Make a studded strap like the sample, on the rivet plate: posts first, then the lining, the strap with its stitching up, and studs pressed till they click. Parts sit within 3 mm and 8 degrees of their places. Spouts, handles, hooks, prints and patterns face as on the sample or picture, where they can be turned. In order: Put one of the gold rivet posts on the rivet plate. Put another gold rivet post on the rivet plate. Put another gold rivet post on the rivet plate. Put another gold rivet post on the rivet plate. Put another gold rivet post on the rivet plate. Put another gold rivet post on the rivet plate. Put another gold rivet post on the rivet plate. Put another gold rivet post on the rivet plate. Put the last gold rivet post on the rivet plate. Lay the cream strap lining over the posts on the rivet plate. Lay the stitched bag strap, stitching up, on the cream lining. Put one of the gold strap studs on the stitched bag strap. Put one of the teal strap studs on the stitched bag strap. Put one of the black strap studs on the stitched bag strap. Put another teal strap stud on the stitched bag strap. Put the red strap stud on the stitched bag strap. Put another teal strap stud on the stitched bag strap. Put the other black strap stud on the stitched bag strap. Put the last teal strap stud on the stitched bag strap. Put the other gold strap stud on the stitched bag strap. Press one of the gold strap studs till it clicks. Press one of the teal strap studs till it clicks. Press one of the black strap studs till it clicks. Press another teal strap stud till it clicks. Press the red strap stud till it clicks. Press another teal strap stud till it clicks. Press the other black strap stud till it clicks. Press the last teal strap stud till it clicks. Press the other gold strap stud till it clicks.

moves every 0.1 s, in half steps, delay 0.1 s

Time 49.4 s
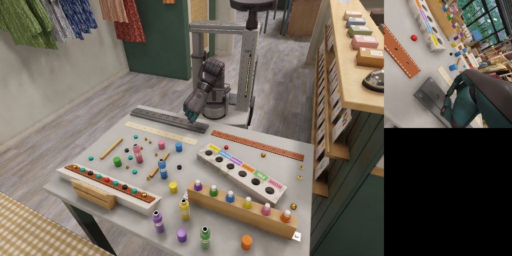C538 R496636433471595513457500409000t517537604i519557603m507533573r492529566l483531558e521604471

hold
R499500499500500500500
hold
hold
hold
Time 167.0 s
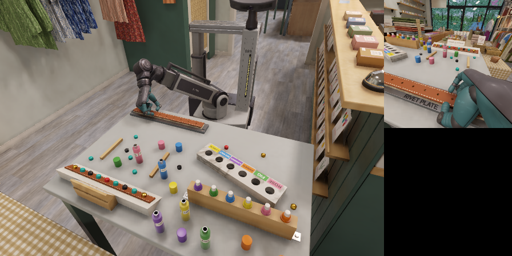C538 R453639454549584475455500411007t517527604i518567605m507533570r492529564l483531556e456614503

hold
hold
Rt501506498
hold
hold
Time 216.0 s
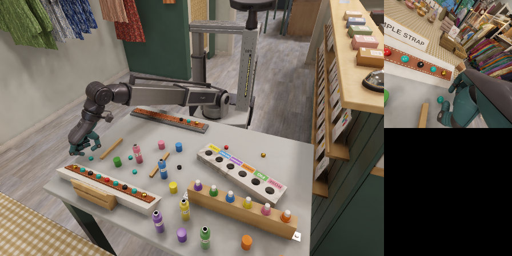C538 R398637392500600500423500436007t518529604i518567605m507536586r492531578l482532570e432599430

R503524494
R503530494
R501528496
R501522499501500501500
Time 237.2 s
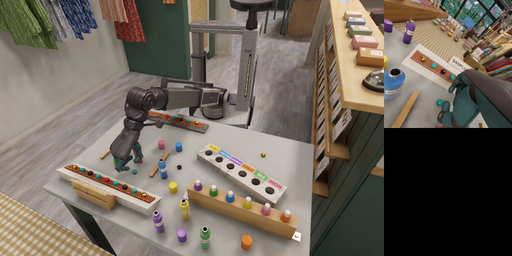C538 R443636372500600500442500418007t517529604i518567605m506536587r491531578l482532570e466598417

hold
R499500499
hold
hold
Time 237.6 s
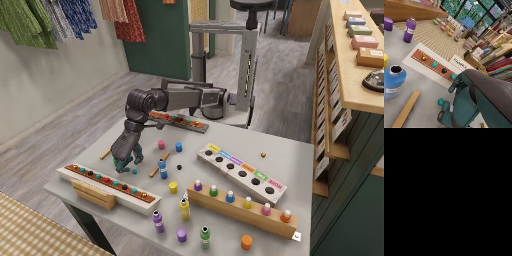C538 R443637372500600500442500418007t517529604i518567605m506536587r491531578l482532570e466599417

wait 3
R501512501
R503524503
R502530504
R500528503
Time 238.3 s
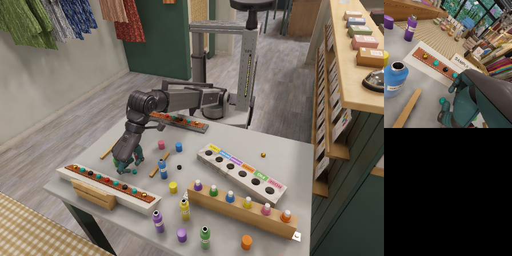C538 R443640373500600500442500418007t517529604i518567605m506536587r491531578l482532570e467602418

R500522500
R499514499
R499508499
hold
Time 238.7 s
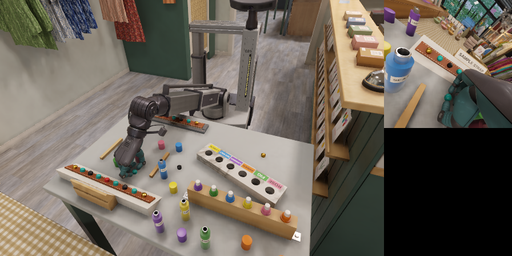C538 R444645373500600500442500418007t517529604i518567605m506536587r491531578l482532570e467606418

hold
Rt500503500i500497500
Rt500505500i500495500
hold
Ri501495499
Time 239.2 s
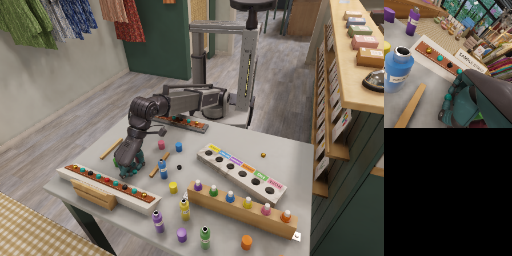C538 R444645373500600500442500418002t517532604i518563605m506536587r491531578l482532570e467606418

Ri501495499
Rt500499499i500498499m500500499r500500499
Rt500500499m500498496r500499496l501500497
Rt500503499i500497499l501499496
Rt501503499m500498496r500499496
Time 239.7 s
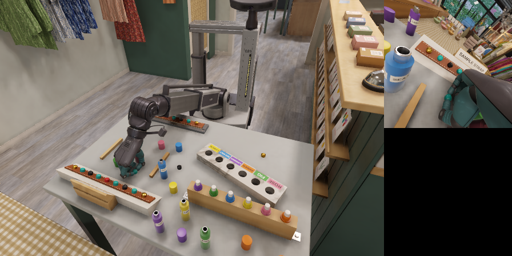C538 R444645373500600500442500418001t517532604i519561604m506536586r492531578l482532569e467606418

Rm500498496r500499496l501499497
Rm501499496r500499496l501500497
Rt500502499m500499496r500499496
Rr500500497
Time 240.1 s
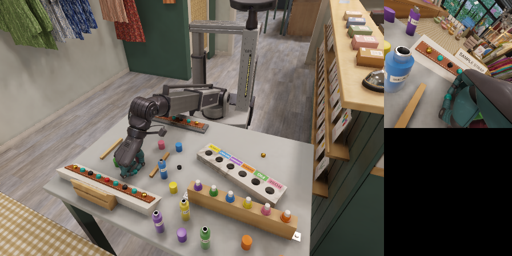C538 R444645373500600500442500418000t518534604i519561604m506534581r492530573l483531564e467606418

R500492500
R499476499m500500498r500500497
R497454500
R497436500
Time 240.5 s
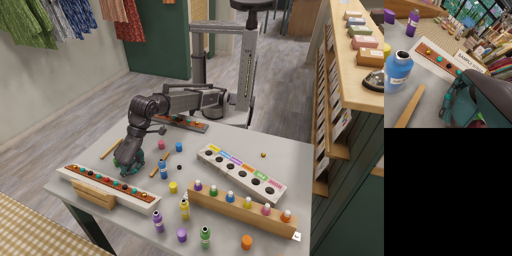C538 R444643373500600500442500418000t518534604i518561605m506533578r492529571l483531563e467604418

R500420500
R499406501
R502412521
R507430552
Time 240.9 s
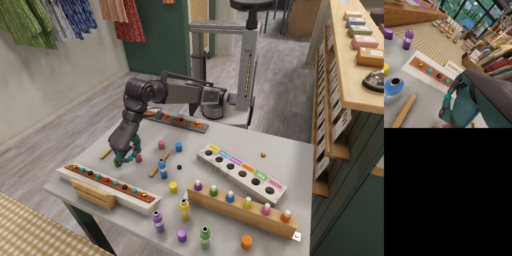C538 R444625373500600500442500418000t518534604i518561605m507533577r492529570l483531562e466589417

R511462577500498500500
R512496594501494499500
R512520603501492499500
R512526603500494500500
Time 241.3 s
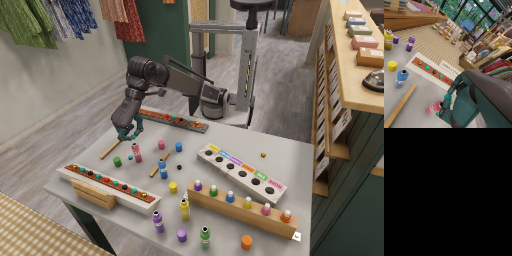C538 R446617388500600500444500417000t518534604i518561605m507533577r492529570l483531562e468582432

R513528601500494500500
R512528603501492499500
R512526603503492500500
R512526603503492500500
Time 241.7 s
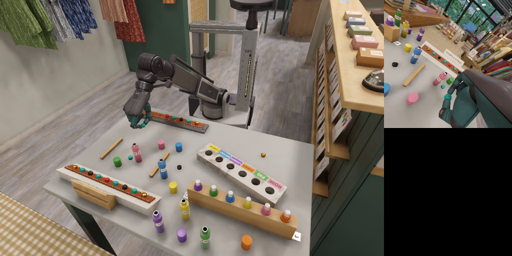C538 R449622411500600499448499414000t518534604i518561605m507533577r492529570l483531562e471588454

R512528603501494499500
R513526601501494499500
R513526598501494499500
R511524589503494500500
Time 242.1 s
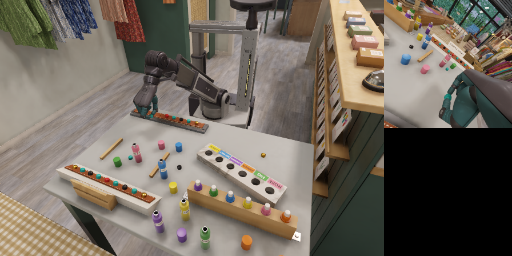C538 R453628433500600499453499412000t518534604i518561605m507533577r492529570l483531562e474595475

R508526575503494500500
R506526559
R503524535501498499500
R501522514
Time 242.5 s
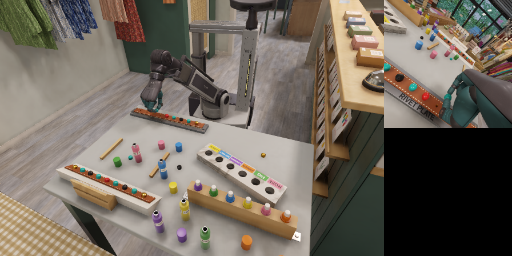C538 R455633450500600499456499410000t518534604i518561605m507533577r492529570l483531562e476601491

R499516501
hold
R499502499
hold
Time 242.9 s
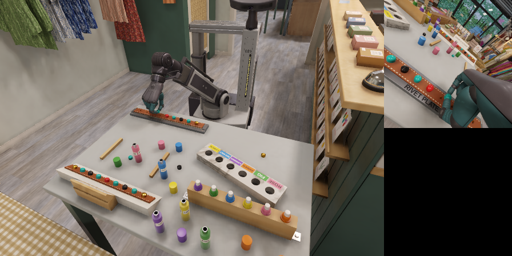C538 R455636452500600500457500410000t518534604i518561605m507533577r492529570l483531562e477604492

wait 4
R503502497
R507504495500498500500
R510506495
R508506494
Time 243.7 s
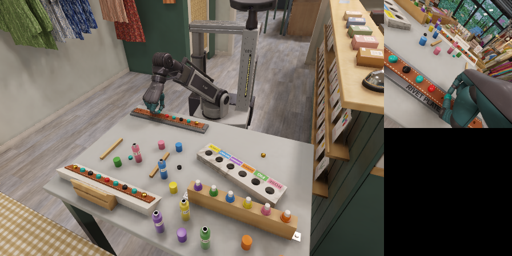C538 R457637452500600500457500409000t518534604i518561605m507533577r492529570l483531562e477604492

R504506496
R500506497
R499506499
R499506499
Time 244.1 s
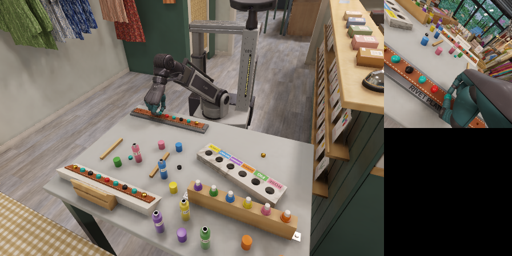C538 R458638451500600500458500409000t518534604i518561605m507533577r492529570l483531562e478605492

R499506499
R499506499
hold
R499502499
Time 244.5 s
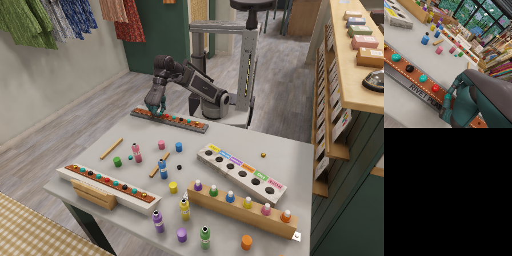C538 R458639452500600500458500409000t518534604i518561605m507533577r492529570l483531562e478606492

hold
hold
Rt499501499
Ri500499500r500500499l501500500
Rt500499500i500501500r500500499l500500499
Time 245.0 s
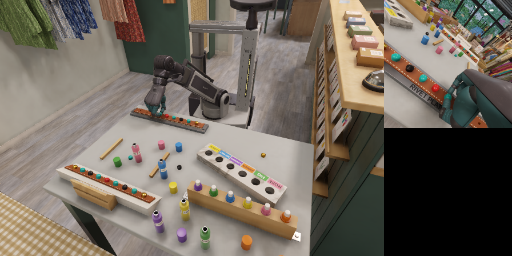C538 R458639452500600500458500409000t518534604i518561605m507533577r492529570l483531562e478607492

Rr499500500l500500501
Rt501498500i500501500r499500500l500500501
Ri500501500r500500501
Rt500496500i499503500r501500500
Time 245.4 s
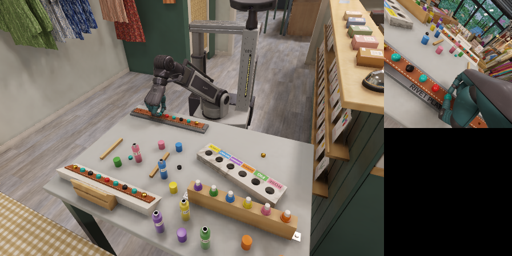C538 R458639452500600500458500409000t518533604i518563605m507533577r491529571l482531562e478607492

Rt500496500i499504500m500500501
Rm500501504r500501503l500501502
Rm500500506l500501504
R499498499t499500500m500501506r499502504
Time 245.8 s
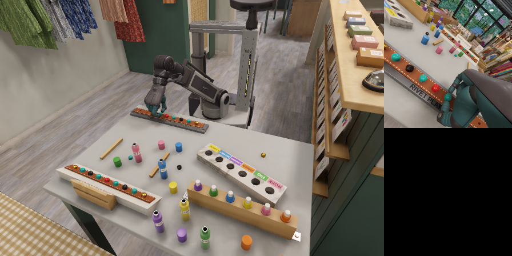C538 R458639452500600500458500409006t518529604i518566605m507534579r492530572l482531564e478607492

R499482499m500501505r499501503
R500466494r499501503l500501502
R509462473m500501502l500501502
R516466447501502499500m500501502r500500502l500501502
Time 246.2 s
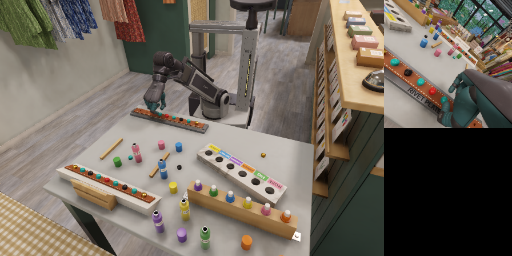C538 R458634451500600500457500410007t517529604i518567605m507535585r491531576l482532567e478603492

R525478422m500501502l500500502
R531490407500504500500m500501502
R533496398l500500502
R533498395499504501500
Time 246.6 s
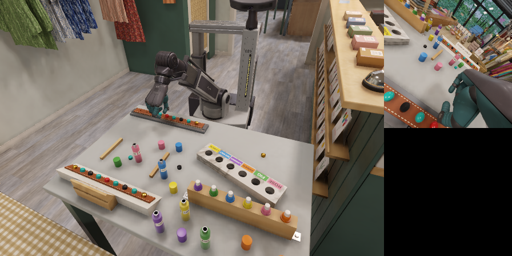C538 R464630433500600501455501411007t517529604i518567605m507536587r491531578l482532569e482597477

R535500396
R535498396499504499500l500500501
R533498398499504499500
R533498395
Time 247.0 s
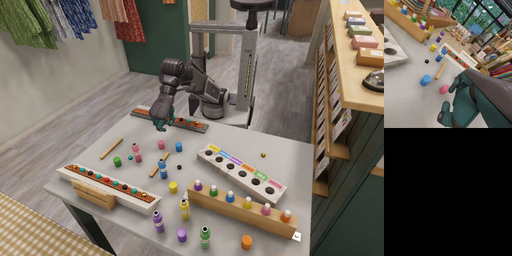C538 R471629411500600501453501412007t517529604i518567605m507536587r491531578l482532570e488595457

R532498397499504501500
R532498397
R531504404499504499500
R527512417
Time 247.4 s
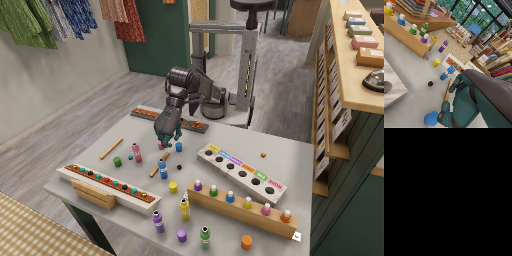C538 R478629388500600501451501413007t517529604i518567605m507536587r491531578l482532570e494593436

R517526445
R508538470
R502534489
R500524497
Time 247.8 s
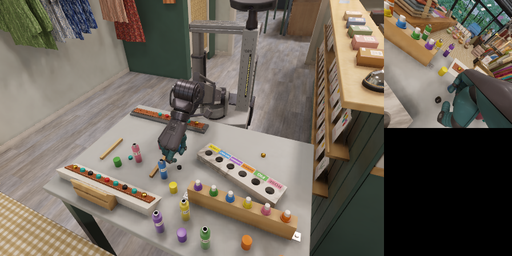C538 R482635378500600501450501413007t517529604i518567605m507536587r491531578l482532570e498597424

R497514500
hold
hold
hold
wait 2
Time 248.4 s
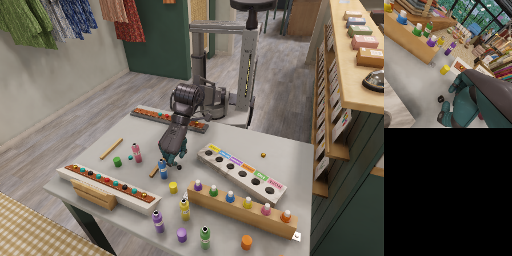C538 R482637377500600500450500413007t517529604i518567605m507536587r491531578l482532570e498600424

hold
R499498501
hold
R497500500
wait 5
R501512496
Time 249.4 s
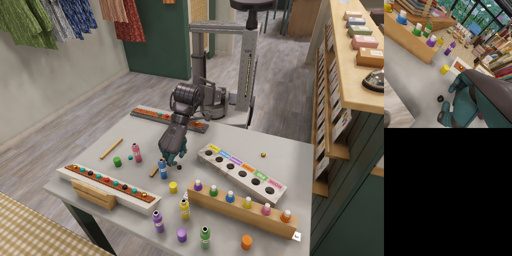C538 R482637378500600500450500413007t517529604i518567605m507536587r491531578l482532570e498600424

R502524491500502500500
R501530493
R501528496
R500522497
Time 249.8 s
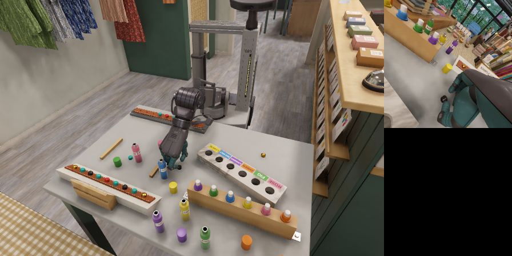C538 R482641377500600500449500414007t517529604i518567605m507536587r491531578l482532570e499604424

R499516499
hold
hold
hold
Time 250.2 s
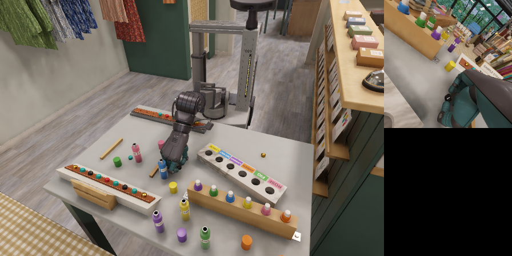C538 R482645376500600500449500414007t517529604i518567605m507536587r491531578l482532570e499607423

Rt500504500i500497500
Rt500505500i500495500
hold
Ri501495499
Ri501495499
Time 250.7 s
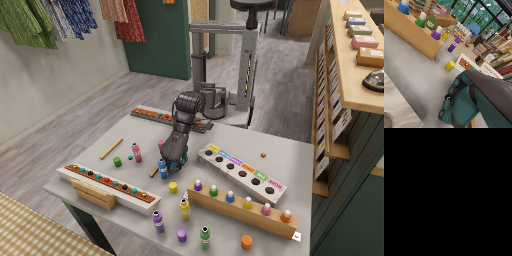C538 R482645376500600500449500414001t517533604i518563605m507536587r491531578l482532570e499607424

Rt500497500i500499500
Rt500500499i500498499m500500497r500499497l501500499
Ri500499499m500498496r500499496l501499497
Rt501504499i501498499m500498496r500499496l501499496
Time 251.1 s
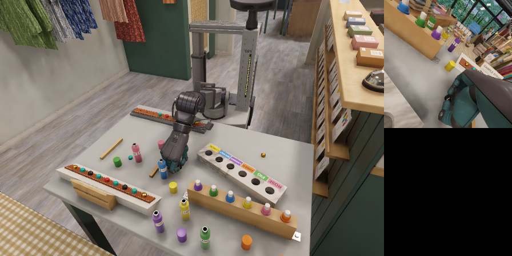C538 R482645376500600500449500414001t517532604i519560604m507536586r491531578l482532569e499607424

Rm500498496r500499496l501499496
Ri500497499m500499496r500499496l501500497
Rr500499496l501500497
Rm500500497r500499496
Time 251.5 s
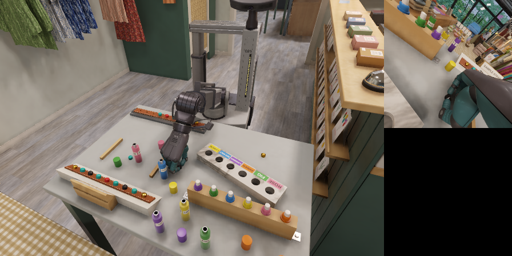C538 R482645376500600500449500414000t518534604i519560604m507534581r492530573l483531564e499607424

R499492499r500500497
R499474499
R497452503l500500501
R496436507
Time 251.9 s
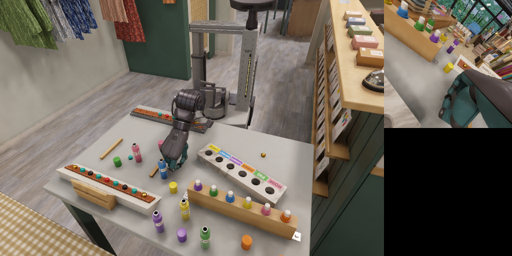C538 R482641376500600500449500414000t518534604i518560604m507534578r492529571l483531562e499605423

R487436526
R472452558500498500500
R459472584
R455494594500496500500
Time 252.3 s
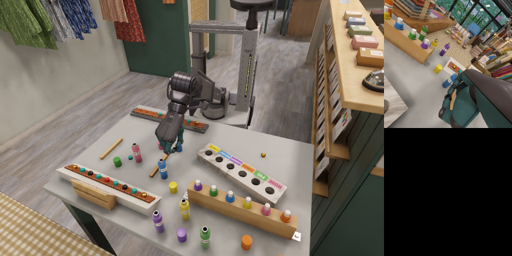C538 R479629385500600500450500413000t518534604i518560604m507534578r492529571l482531563e496594429

R452504600
R454506598500496500500
R455506597
R454508598503496500500
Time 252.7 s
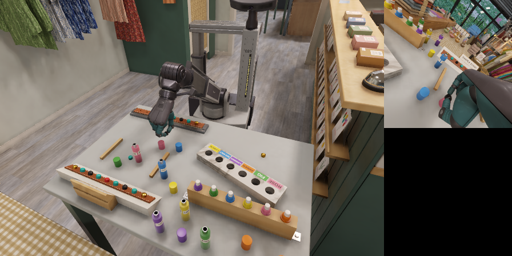C538 R469629407500600499452499412000t518534604i518560604m507534578r492529571l482531563e488595449

R454506596t499502498
R452506597503498500500m500500499r500500498l501500500
R452506600501496501500
R454508596
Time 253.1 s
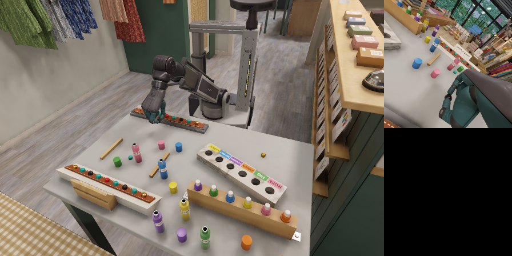C538 R459631429500600499454499411000t518534604i518561605m507534578r492530570l483531563e480597469

R455508594501498499500
R459506587501498499500
R464508572503498500500
R470512557
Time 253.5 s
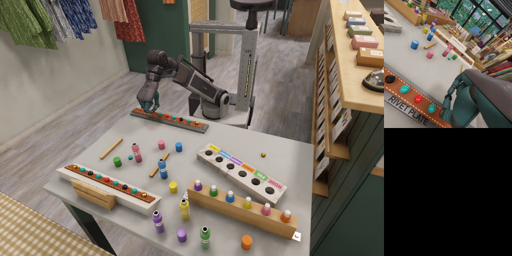C538 R450632449500600499456499410000t518534604i518561605m507534578r492529570l483531562e473600488

R480516536501498501500
R491518516
R497516503
hold
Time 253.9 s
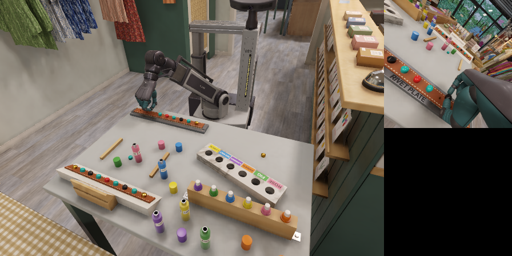C538 R447636456500600499457499409000t518534604i518561605m507534578r492529570l483531562e470603495

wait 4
R500502497
hold
hold
R500500497
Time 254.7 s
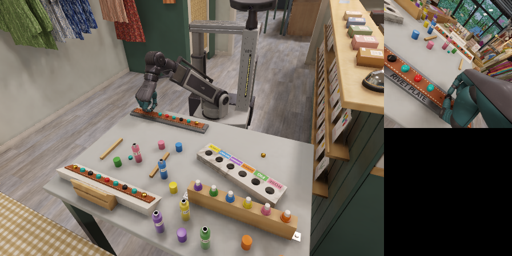C538 R447636456499600500457500410000t518534604i518561605m507534578r492529570l483531562e470604495

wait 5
R503504497501500499500
R510506495
R510506495
R507506495
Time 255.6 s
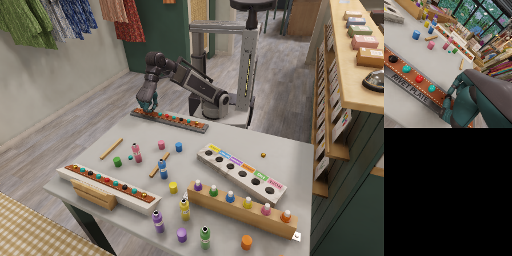C538 R449637456500600500457500410000t518534604i518561605m507534578r492529570l483531562e471604495

R504506496
R501506499t499501499m500500501r500500499l501500502
R499508499
R499508499
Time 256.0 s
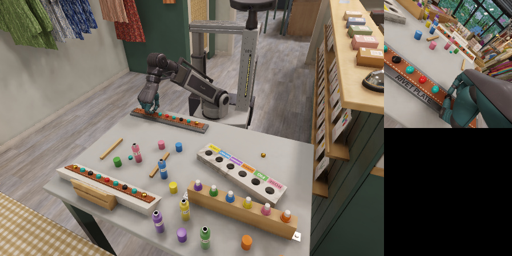C538 R450638455500600500457500410000t518534604i518561605m507534578r492529570l483531562e472605495

R499506499
R499504499
R499504499
hold
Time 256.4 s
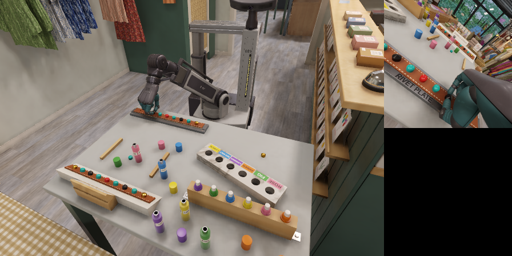C538 R450639455500600500457500410000t517534604i518561605m507534578r492530571l483531563e472606495

hold
Ri501498499r500500499l500500501
Rt500500499i500499500l500500501
Rt500499500i500501500r499500500l501500500
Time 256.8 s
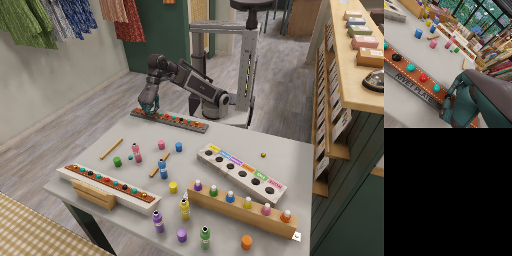C538 R450640455500600500457500410000t517534604i519561605m507534578r492530571l483530563e472606495

Rr499500500l501500500
Rt500499500i500501500r500500499
Rt500498500i500501500r501500500
Rt500496500i499503500
Rt500496500i499505500
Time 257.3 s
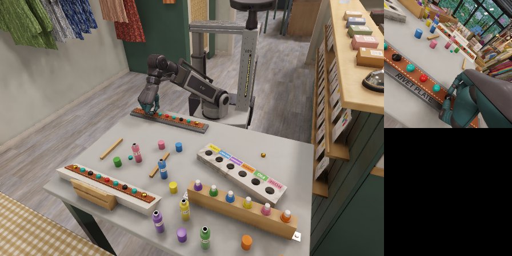C538 R450640455500600500457500410001t517533604i518562605m507534578r492530571l483530563e472606495

Rl500500501
Rt500499500i500502500m500501503r499501503l500500503
Rm500501505
R500494497m500501505r499501503
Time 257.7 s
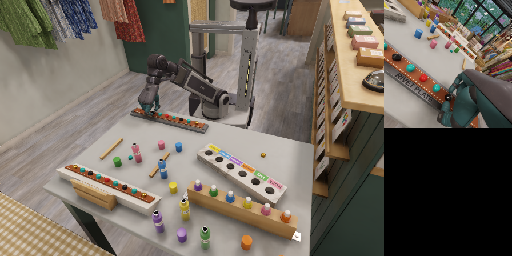C538 R450640455500600500457500410007t517529604i518567605m507534579r493530572l483530564e472606495

R500488497i500499500m499501505r499501503l500501503
R499488499m499501503r499501503
R499492499m499501503
Rm500501502l500501502
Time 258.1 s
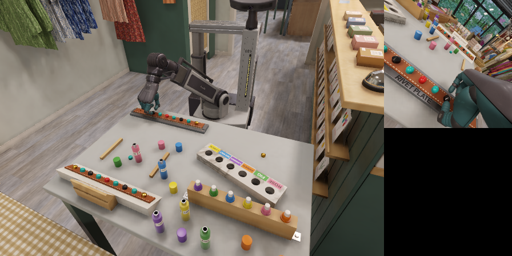C538 R450638455500600500457500410007t517529604i518567605m506535585r491531576l483531567e472605494

Rr500500501l500501502
Rl500501502
R499500499l500501502
hold
Rt501498504i499504506
Rt501489511i497516513
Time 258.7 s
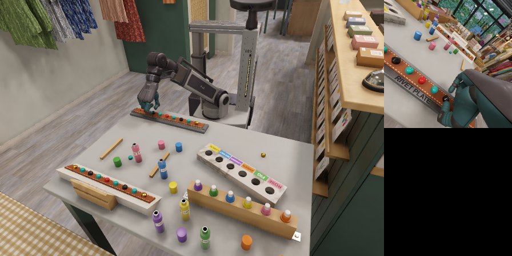C538 R450637455500600500457500410007t517529604i518566605m506536587r491532579l482532570e472604494

Rt499474517i497529514
Rt500468514i499528508
Rt498472507i500522501
hold
